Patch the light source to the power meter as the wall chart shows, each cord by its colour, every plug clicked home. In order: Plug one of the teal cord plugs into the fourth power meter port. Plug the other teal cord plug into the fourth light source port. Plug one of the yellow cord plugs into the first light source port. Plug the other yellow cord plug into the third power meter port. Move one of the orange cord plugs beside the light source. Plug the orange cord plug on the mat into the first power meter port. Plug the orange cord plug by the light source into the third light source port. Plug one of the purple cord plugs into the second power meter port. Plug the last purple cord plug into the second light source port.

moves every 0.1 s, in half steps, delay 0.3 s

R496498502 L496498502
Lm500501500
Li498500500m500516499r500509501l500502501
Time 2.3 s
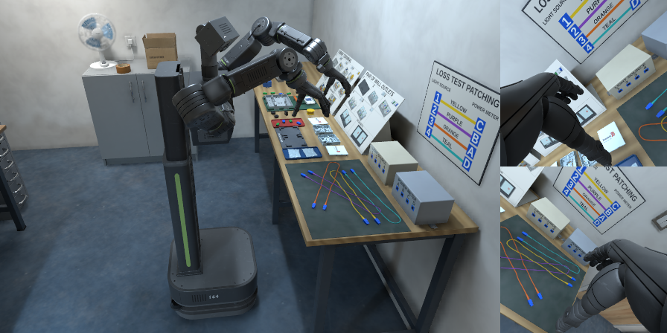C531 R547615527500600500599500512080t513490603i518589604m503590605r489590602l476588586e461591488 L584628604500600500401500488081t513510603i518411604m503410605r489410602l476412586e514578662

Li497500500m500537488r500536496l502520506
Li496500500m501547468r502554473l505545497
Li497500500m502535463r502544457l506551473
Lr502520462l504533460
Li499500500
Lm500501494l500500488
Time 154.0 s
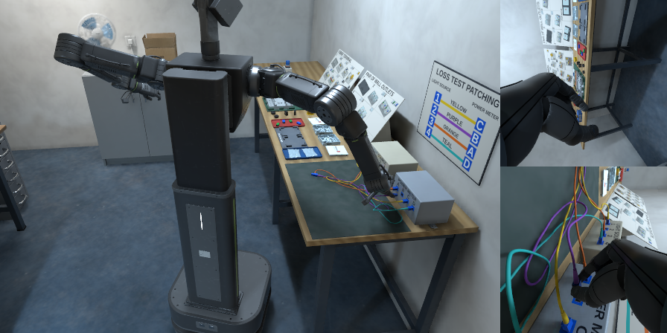C531 R625693525572569509488500599001t513529604i514548606m506537553r491536547l482535543e560599502 L387652660499569572400500499013t512478604i513442606m505463562r492466556l482467550e345575575

Rm500500503l500499502
R505500502502500499500
R513500503e502514499
R518500504504498498500e505518502
R518500504e503516501
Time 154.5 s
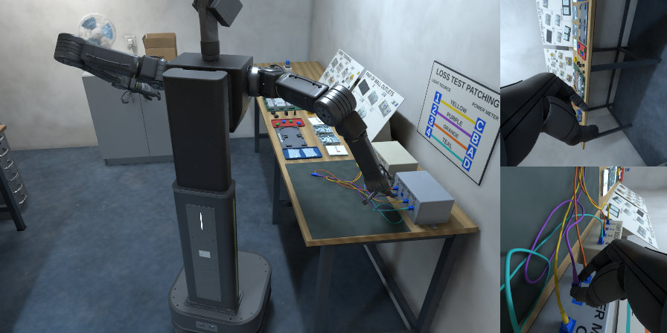C531 R626693525572569509488500599002t513528604i514549605m506537555r491535549l482534544e560598502 L387652660499569572400500499013t512478604i513442606m505463562r492466556l482467550e345575575

R515500503e503514501
R513500503e504506503
R511500503e504506503
R508500503
R508500503
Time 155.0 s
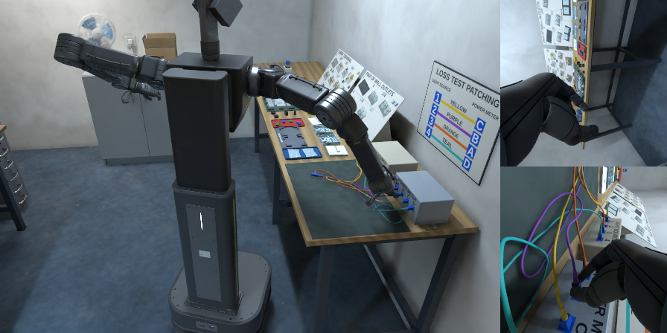C531 R629693525572569511487498599002t513528604i514549605m506537556r491535550l481534545e561601503 L387652661499569572400500499013t512478604i513442606m505463562r492466556l482467550e345575575

R508498503
R510500502t499506499r500500501
R510500502t499507498i501494498
R510502502t499508498i501493498m500500499r500500499
Rt499509497i501492498l501501499
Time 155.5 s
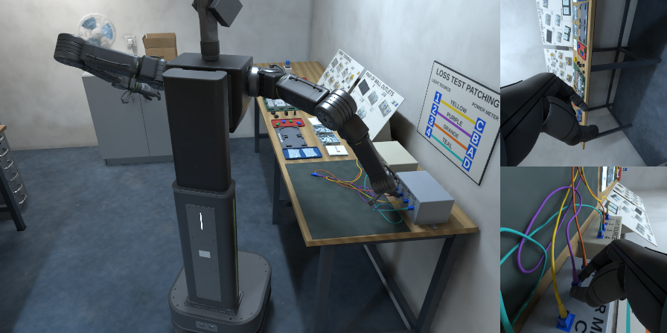C531 R631693526572568511487498599002t514528604i514548605m506537556r491535550l481534545e561602503 L387652660499569572400500499013t512478604i513442606m505463562r492466556l482467550e345575575

Rt499510497i501490497m500500498r500501498l501501498
Rt499511496i501489496m500500498r500501498
hold
Rt499511496i502488495l500500499
R509504500t500520492i504479491
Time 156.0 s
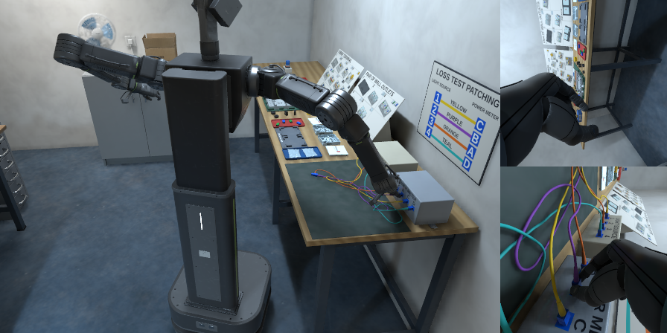C531 R631693526572569511487498599001t514529604i514549606m506537555r491535549l482535544e562602504 L387652660499569572400500499013t512478604i513442606m505463562r492466556l482467550e345575575

R511504499t502530485i506470483e500510500
R513504500t502531484i506470482e500512500
R517506498e497516499
R520506499i506469482
R522506500m500500499
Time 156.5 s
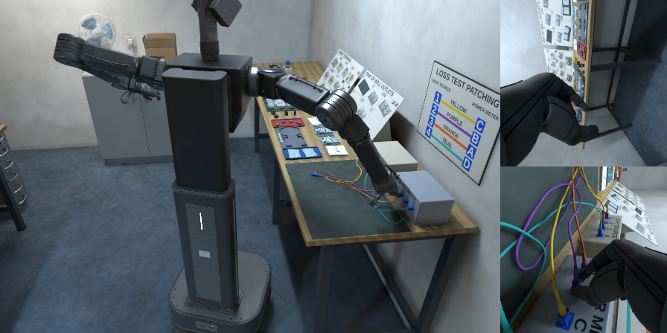C531 R632693526572569511487498599000t514531604i514548605m506537554r491536547l482535543e562603504 L386652661499569572400500499013t512478604i513442606m505463562r492466556l482467550e345575575

R523506502
R525508501
R525508501
hold
hold
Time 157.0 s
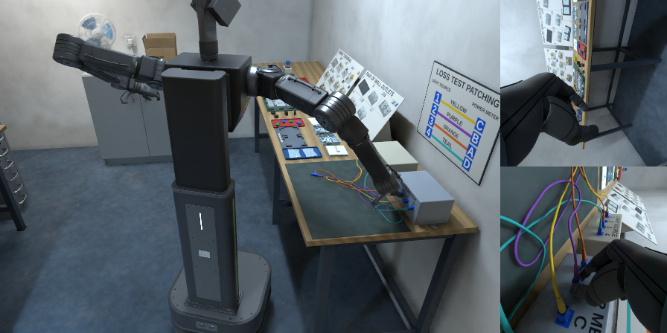C531 R633693526572569511487498599000t515532603i514549606m506537553r491536547l482535543e562604504 L386652661499569572400501499013t512478604i513442606m505463562r492466556l482467550e345575575

hold
R509506500
R500504500
R495504498
R490502498
Rt503528485i507468481r500500499
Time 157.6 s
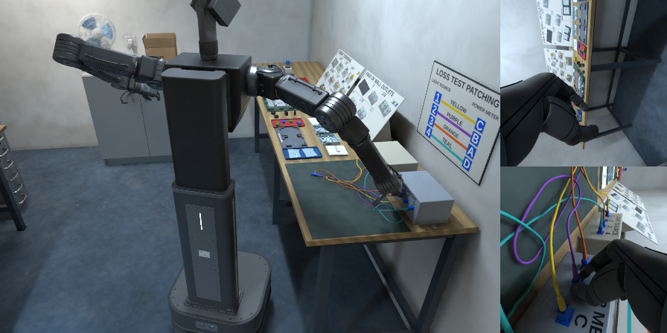C531 R633693526572569511486498599000t515532603i514549606m506537553r491536547l482535543e563605504 L386652661499569572400500499013t512478604i513442606m505463562r492466556l482467550e345575575

R493502499
hold
hold
R496500500t502515494i503482493
R498500501t501500500i500499500
Rt500499500i500501500
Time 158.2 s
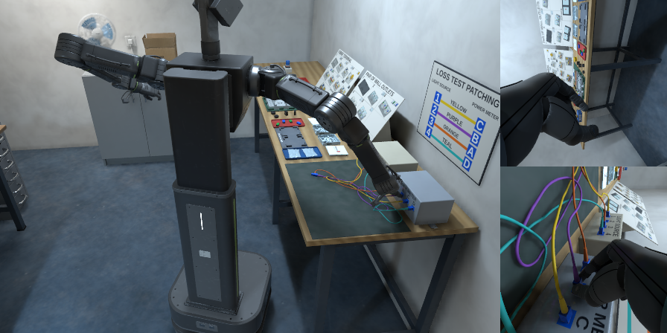C531 R633694525572568511487498599000t513532603i513549606m506537553r491536547l482535543e561604503 L387652661499569572400500499013t512478604i513442606m505463562r492466556l482467550e345575575

R497500504t500499500i500501500
R493500504t500499499i500501499
R487500505t501498499i500502499
R484500504t501496500i500504500
R484500504
hold
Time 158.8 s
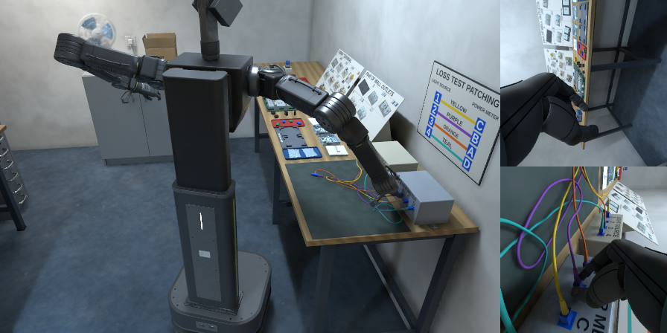C531 R632694526572568510487498599003t512528604i513552606m506537553r491536547l482535543e561604503 L387652660499569572400500499013t512478604i513442606m505463562r492466556l482467550e345575576

Ri500500499m500499504r500498502l500498502
Rm500500505r500498505l500499504
Ri500499500m499500505r500499504
Rr500500503l501500502
Rt500500501m500500502r500501503l500500501
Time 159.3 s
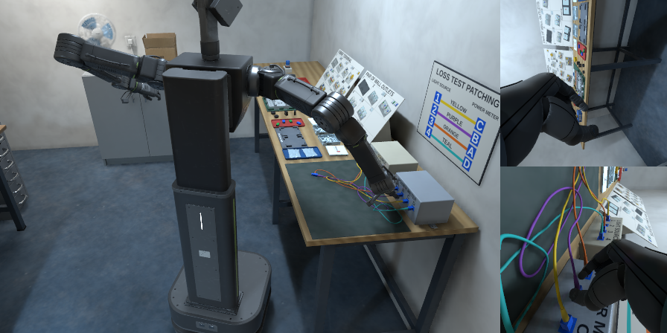C531 R629694526572568510487498599008t513525604i513555605m506537555r492535548l482534544e559604502 L387652660499569572400500499013t512478604i513442606m505463562r492466556l482467550e345575575

Rm500500502l500500501
R499500503r500500502l500500501
R500500504m500500502r500500502l500500501
Rm500500502l500500501
Rr500500501l500500501
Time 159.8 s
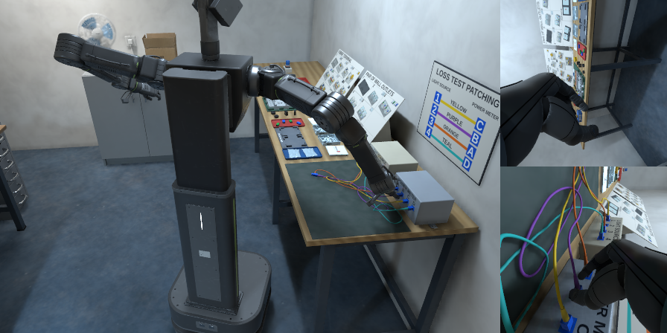C531 R630694526572568511487498599008t513525605i513554606m505537559r492535553l481533547e559604502 L387652660499569572400500499013t512478604i513442606m505463562r492466556l482467550e345575575

Rm500500502r500499501l501500501
Rl501500501
hold
R500498500t499506500i500494500l500500501
R501498497
R501496497t500506500i501493500
Rt500500499i501493499
Ri501493499
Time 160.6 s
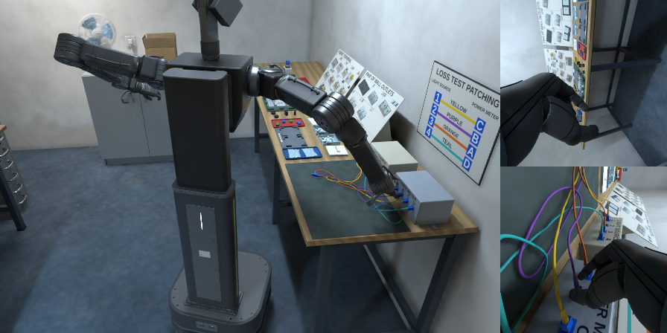C531 R630694526572569511487498599006t513526605i513553606m505537562r492534556l482533549e559604502 L387652660499569572400500499013t512478604i513442606m505463562r492466556l482467550e345575575

Rt500506498i501495498
Rt500512497i501493497m500500497r500500498l500500498
R499498498t500511498i501495498
R500496500t500509498r500500497l501500498
R503496501t500507498i501494498m500500497l501501498
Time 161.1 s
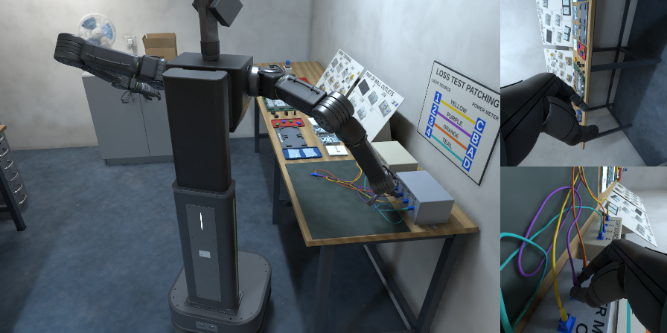C531 R630693526572569511487498599000t513528604i514545606m505537562r492534556l482533550e559603502 L387652661499569572400500499013t512478604i513442606m505463562r492466556l482467550e345575575

R506498504i501493497r500500498
R510500502m500500497r500500498l500500498
R513500503t499508498i501492497m500500497r500500498l500500498
R515500503t499509497i501490497r500500498
R515502503t499511496i502489496m500500498r500500498l500500498
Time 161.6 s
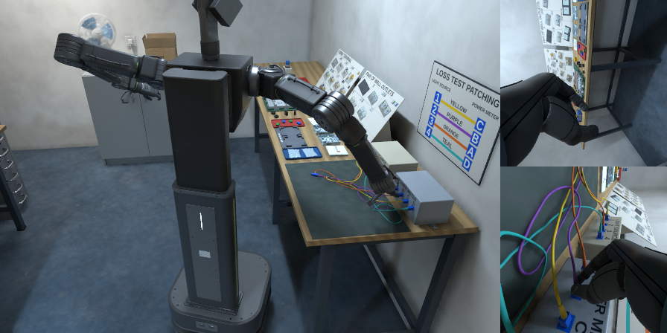C531 R630693526572569511487498599000t514531605i514546606m505537558r492534552l482534547e559603502 L387652660499569572400500499013t512478604i513442606m505463562r492466556l482467550e345575575

Rt499512495i502488495m500500498r500501498l500501498
Rt499514495i502486494
Ri502486494m500501498r500501499
R515504503502500499500t499514495r500501499
hold
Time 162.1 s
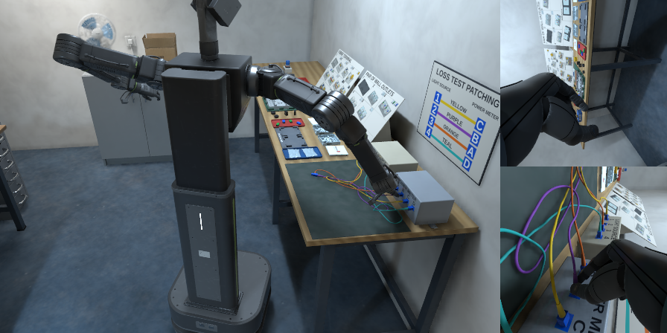C531 R630693526572569511487498599000t515532604i514545605m506537554r492534549l482534544e560603502 L386652660499569572400500499013t512478604i513442606m505463562r492466556l482467550e345575576

Rr500501499
hold
hold
R518506504
R521506505
R523506506
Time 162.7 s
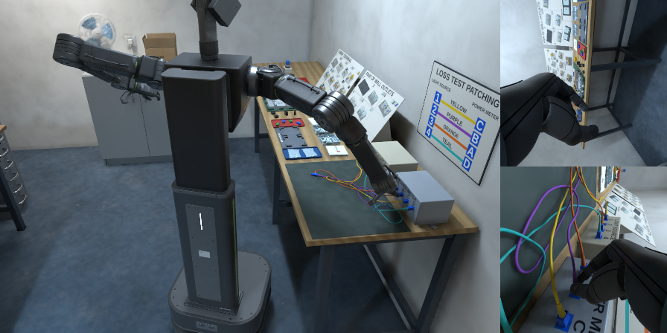C531 R630693526572568511487498599000t515532604i514544605m506538553r492535548l482535543e560604502 L386652660499569572400500499013t512478604i513442606m505463562r492466556l482467550e345575576

R525508505
R528508506
R530508505
hold
hold
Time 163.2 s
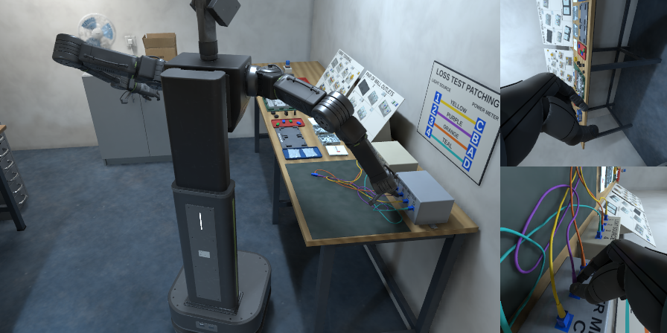C531 R630693526572568511487498599000t516532604i515543605m506538553r492535547l482535543e561604503 L386652660499569572400501499013t512478604i513442606m505463562r492466556l482467550e345575576

hold
R530508507t499518493i502485493r499501499
R533510508t499519492i502484492
R538510508
R539510507
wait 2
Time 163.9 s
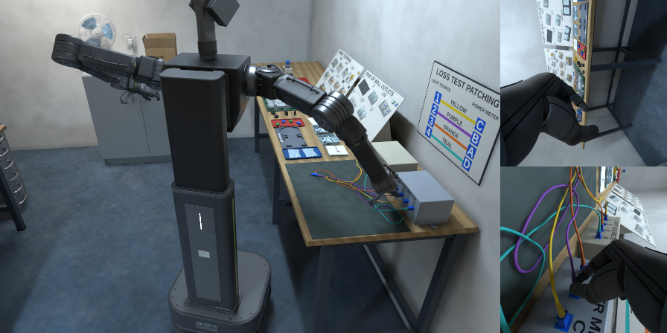C531 R631693526572569512486498599000t517531604i515543604m506538553r491536547l482535543e561604503 L386652660499569572400501499013t512478604i513442606m505463562r492466556l482467550e345575576

hold
R528510506
R510508502501500502500
hold
hold
hold
